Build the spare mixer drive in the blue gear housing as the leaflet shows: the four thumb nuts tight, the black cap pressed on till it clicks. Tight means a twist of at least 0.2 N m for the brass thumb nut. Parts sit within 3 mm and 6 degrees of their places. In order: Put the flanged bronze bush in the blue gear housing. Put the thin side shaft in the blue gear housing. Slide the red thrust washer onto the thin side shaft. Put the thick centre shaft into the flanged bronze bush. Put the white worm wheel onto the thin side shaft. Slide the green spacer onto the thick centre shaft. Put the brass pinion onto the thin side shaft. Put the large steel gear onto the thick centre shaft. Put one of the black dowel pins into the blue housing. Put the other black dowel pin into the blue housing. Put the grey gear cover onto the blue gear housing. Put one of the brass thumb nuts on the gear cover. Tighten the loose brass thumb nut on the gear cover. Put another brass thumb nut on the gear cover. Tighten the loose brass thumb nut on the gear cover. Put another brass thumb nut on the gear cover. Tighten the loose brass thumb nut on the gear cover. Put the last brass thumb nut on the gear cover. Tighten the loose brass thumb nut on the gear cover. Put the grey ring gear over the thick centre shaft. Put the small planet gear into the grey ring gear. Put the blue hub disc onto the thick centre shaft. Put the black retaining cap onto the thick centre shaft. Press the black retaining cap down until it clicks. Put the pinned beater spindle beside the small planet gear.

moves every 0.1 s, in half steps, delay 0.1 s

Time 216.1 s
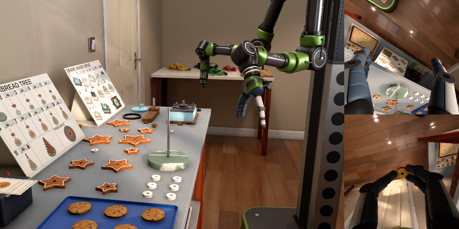C514 R549585792500600500471500404016t500482645i512516646m488516646e618525733 L571578555500600500535500407126t500575645i512426647m488426647e641529611

R477452371498472501500
R474458358498468501500
R473464351497466500500
R472470349497462500500
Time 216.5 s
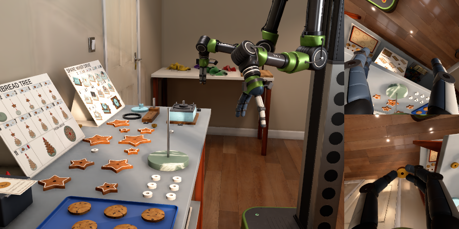C514 R545578772499600501486500401016t500483645i512516646m488516646e623527726 L571578555500600500536500407126t500575645i512426647m488426647e641529611

R472474349497460500500
R472478349497458500500
R472480346497456500500
R472482346497456500500
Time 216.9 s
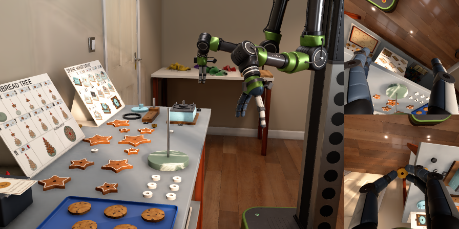C514 R540574750500600500505500400016t500483645i512516646m488516646e627528721 L571578555500600500535500407126t500575645i512426647m488426647e641529611

R472484346497456500500
R469486346497454500500
R469488346497454500500
R469490346497454500500
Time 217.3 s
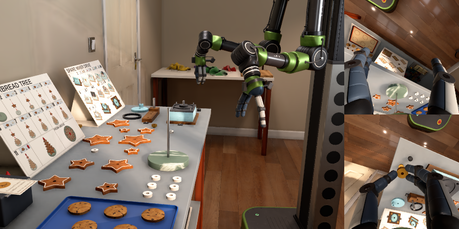C514 R535571722500600500532500405016t500483645i512516646m488516646e626528718 L571578555500600500535500407126t500575645i512426647m488426647e641529611

R472492346497456500500
R471494345497458500500
R471496345497460500500
R471498345498460501500
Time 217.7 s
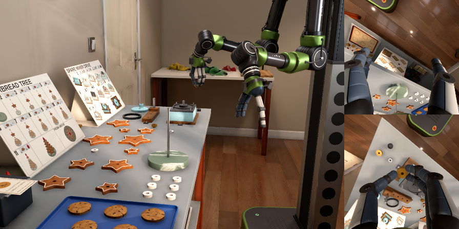C514 R530570697501600499554499416016t500483645i512516646m488516646e621526713 L571578555500600500535500407126t500575645i512426647m488426647e641529611

R472502346498464501500
R473504348497466500500
R473508356497470500500
R476512369497476500500
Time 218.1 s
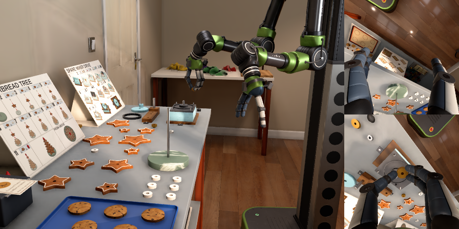C514 R525571673501600499570499429016t500483645i512516646m488516646e613523704 L571578555500600500535500407126t500575645i512426647m488426647e641529611

R482520394497482500500
R487526421498486501500
R495528454
R497526479
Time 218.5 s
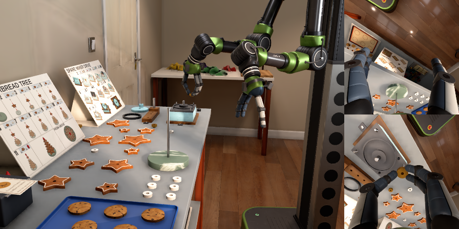C514 R522575655502600499577498437016t500483645i512516646m488516646e606519695 L571579555500600500535500407126t500575645i512426647m488426647e641529612

R500520494
R503512500
R501506502
L501498502
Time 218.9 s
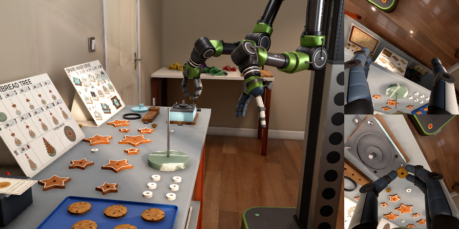C514 R521578654501600499578498437016t500483645i512516646m488516646e605518694 L571578555500600500535500407126t500575645i512426647m488426647e641529612

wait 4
R503498503
hold
R503498503
hold
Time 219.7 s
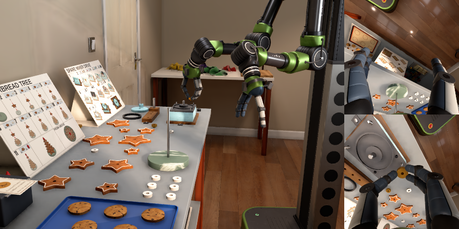C514 R521578654501600499578498437016t500483645i512516646m488516646e605518694 L571578555500600500535500407126t500575645i512426647m488426647e641529611

R503498503
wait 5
R501504502
R501512502
R500526500
R501536502
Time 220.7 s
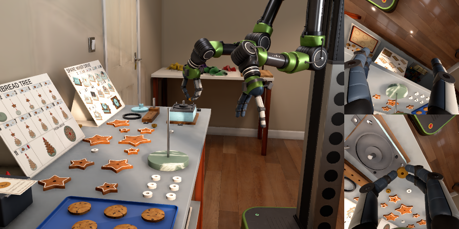C514 R521580654501600499578498437016t500483645i512516646m488516646e605518694 L571578555500600500535500407126t500575645i512426647m488426647e641529611

R501536502
R501530502498500501500
R501520502
hold
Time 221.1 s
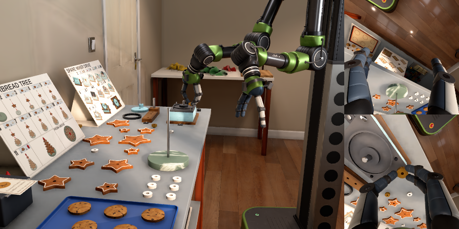C514 R521585654501600499578498437016t500483645i512516646m488516646e604518693 L571578555500600500535500407126t500575645i512426647m488426647e641529611

hold
R503500503
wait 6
R501500502
R501504502
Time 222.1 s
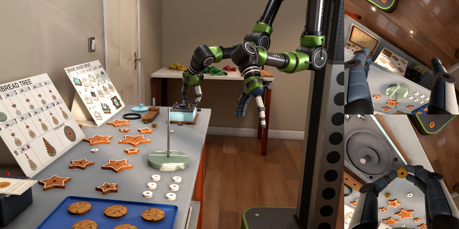C514 R521586654501600498578498437016t500483645i512516646m488516646e604518694 L571578555500600500535500407126t500575645i512426647m488426647e641529611

R501506502
R501506502
R501504502
R501504502
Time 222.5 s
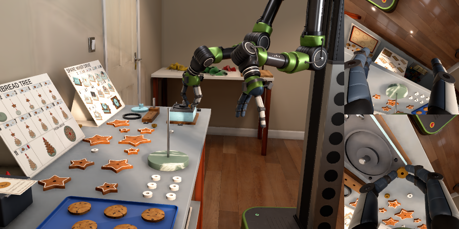C514 R521587654501600498578498437016t500483645i512516646m488516646e604517693 L571578555500600500535500407126t500575645i512426647m488426647e641529611

R501504502
hold
hold
hold
